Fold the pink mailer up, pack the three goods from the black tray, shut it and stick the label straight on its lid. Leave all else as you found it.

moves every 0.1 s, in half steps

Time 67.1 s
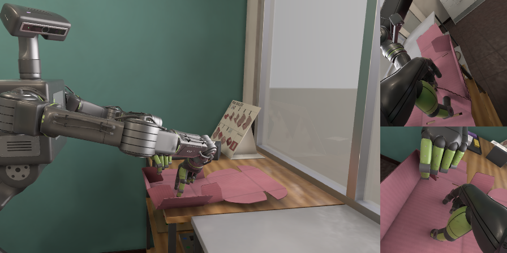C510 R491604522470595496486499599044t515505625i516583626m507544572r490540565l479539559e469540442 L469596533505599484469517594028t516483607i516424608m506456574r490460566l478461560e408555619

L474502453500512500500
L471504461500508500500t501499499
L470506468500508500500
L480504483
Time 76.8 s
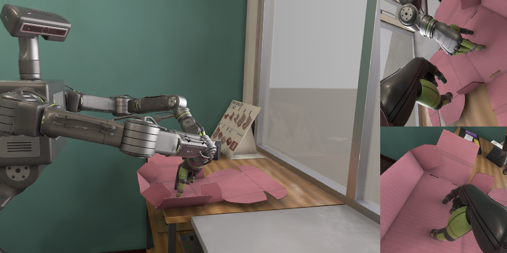C510 R491604522470595496486499599044t515505625i516584626m507544572r490540565l479539559e469541442 L507578555536593508476501597012t516473624i516435625m506456574r490460566l478461560e422542613

hold
L500500502t500501500
hold
hold
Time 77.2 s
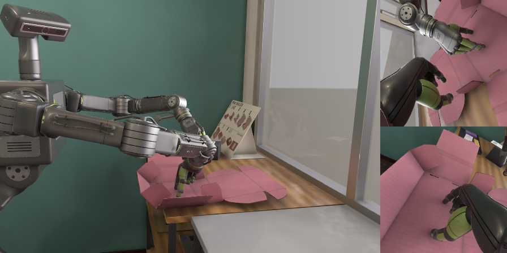C510 R491604522470595496486499599044t515505625i516584626m507544572r490540565l479539559e469541442 L507579555536593508475501597016t515475625i515432626m506456574r490460566l478461560e422542613

R491520493498498488500 L498520500
R489518493501496476500 L496542501
R491518491502496471500 L496544501
R491518491502496471500 L500534500
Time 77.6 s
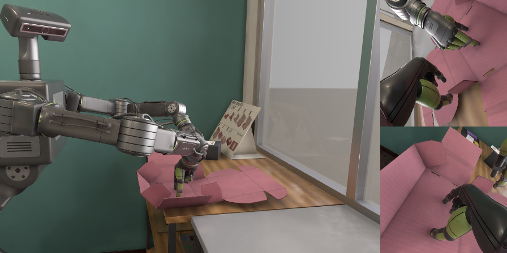C510 R490604521487599499484499599043t517506625i516585626m507544572r490540565l479539559e468538437 L506586556536593508475501597016t515475625i515432626m506456574r490460566l478461560e421545613

R493518491504496471500 L500526500
R495516491504498471500 L500522500
R495516493504498471500e497482478 L500520500
R495516493505496473500e498478482 L500518500
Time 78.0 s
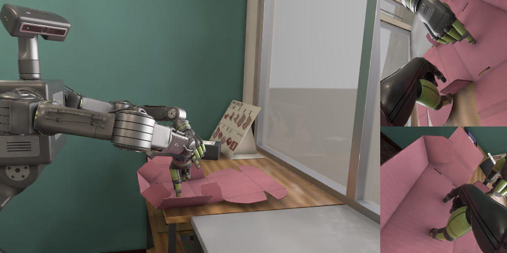C510 R490604521509600502482499598046t518505625i516590626m507544572r490540565l479539559e468534430 L507591556536593508475501597016t515475625i515432626m506456574r490460566l478461560e420548612

R497516492502498484500e499494492 L500510500
Rt497502500i500498500r500500499e499506496
Rt497503500i500497500m500500498r500501498l500501498
Rm500500497r500500497l501501498
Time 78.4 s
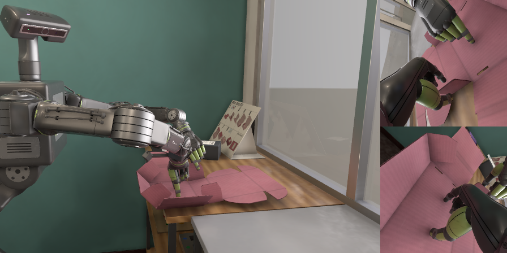C510 R490604521514599503482500598046t518506624i515590626m507544571r490540564l478539557e468531430 L507593556536593508475501597016t515475625i515432626m506456574r490460566l478461560e420549612

Rt498502500i500497500r500500497l501501498
Rt498501500i500498500r500501498
Rt498500500
Ri500499500m500500501r500500501 L500498498
Rt497499500l500500501
hold
Rm500500501r499500501
Ri500500501m500500502l500499501
Rt498498500r500500501 Lt500494500i500506500
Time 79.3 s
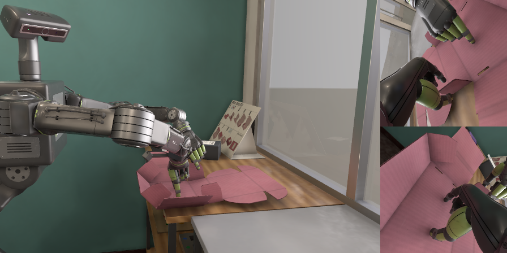C510 R490604521514599503482500598046t518506624i515590626m507544572r490540563l479539557e468531430 L507592556536593508475501597016t515475625i515432626m506456574r490460566l478461560e421549612

Rr500500501
Rt498500501i500498500 Lt500494500i500506500
Rt498505501i500494500m500500499 Lt500495500i501506500
Rt498511500i500488500m500500497r500501498l500501498 Lt500495500i501506500
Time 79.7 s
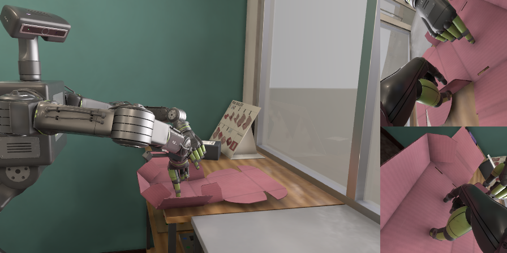C510 R490604521514599503482500598045t518506625i515589626m507544572r490540564l479539558e468531429 L507592556536593508475501597005t515468625i516439626m506456574r490460566l478461560e421549612

Rt498513500i501486500r500500497l501501497 Lt500495500i501506500
Rt498510500i501490500m500500497 Lt500495500i501506500
Rt498505500i501496500m500500497r500500497l501501498 Lt500495500i501506500
Rt498502500i501501500m500500497l500500498 Lt500495500i501506500
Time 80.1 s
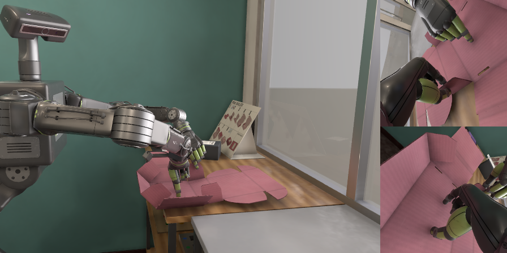C510 R490604520514599503482500598040t517509625i515584626m507544568r490541560l479540555e467531429 L507592555536593508475501597000t515462625i517446626m506456574r490460566l478461560e421549612

Rt498500500i500503500m500500497r500501498 Lt500494499i500504499
Rt498498500i500504500m500500499l500500499 Lt500495498i500506498
Rt498497500m500500501r500501501l500500501 Lt501489496i502512496m500500498r500500498l501500498
Ri500505500m500500503r500500502l500500502 Lt501484493i503518492m500500497r500500497
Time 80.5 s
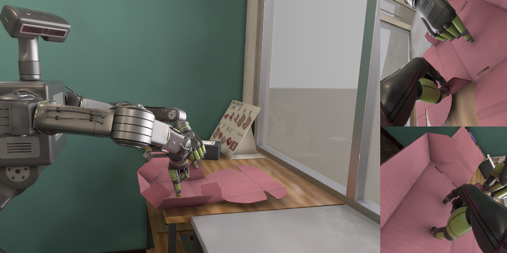C510 R490604520514599503482500598040t517509625i515584626m507544566r490541559l479540554e467531429 L507592556536593508475501597000t515461625i517447626m506456574r490460566l479461559e421549612

Rt498496500i500506500m500500504r500500503 Lt501483493i503518492m500500497l501500497
Rl501499502 Lt501483493i501518492m500500497r500500497
Rm500500503r500499502l501499502 L494498497m500500497r500500497l501500497
Rt498496500r500499502 L479492495m500500497
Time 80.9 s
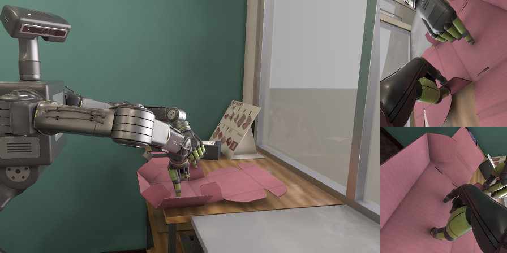C510 R490604521514599503482500598043t517508625i514588626m507544570r490541562l479539556e468531430 L506592555537593508475501597000t516460624i519448626m506456569r490460562l479461556e420549612

Ri501503500l500500502 L464486491m500500497r500500497l500500498
Rm500500501 L458488489500500500500t502483494m500500497l500500498e477488521
Rr500500501 L458492487
L460496487i501519492m500500497r500499498l500499498
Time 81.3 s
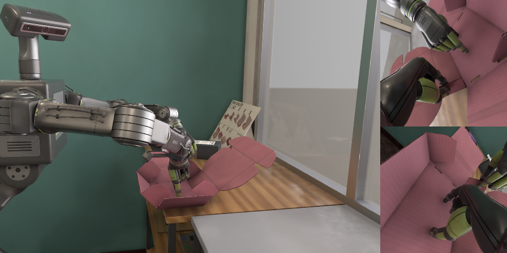C510 R490604521514599503482500598043t517508625i515588626m507544572r490540564l479539558e468531430 L499590554537592508475501597000t516460624i519448626m506456566r491460559l479461553e416547617

L458502487
Rm500500501 L458508487
L460514487t504484494m500499498r499499498l500499499
L460520489
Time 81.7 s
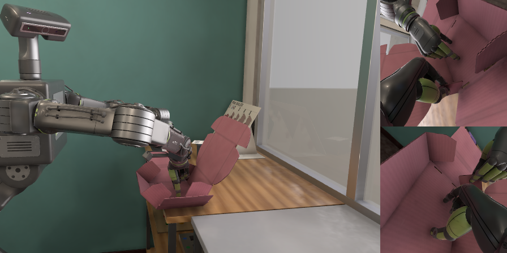C510 R490604521514599503482499598043t517508625i515588626m507544573r490540564l479539558e468531430 L490592552537592509475501597000t514460624i516448626m506456563r490459557l479460552e411548620

L462526489
L468532490
L475530491r500498499l500499499
L485520496
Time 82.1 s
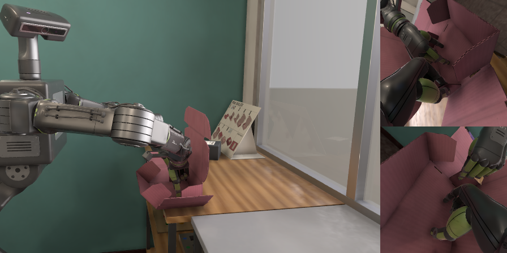C510 R490604521514599503482500598043t517508625i515588626m507544573r490540564l479539558e468531430 L483597550537592508475501597000t514460624i516448626m506455562r490457556l478458551e407550621

L494510497
hold
hold
R499470494
R501424492
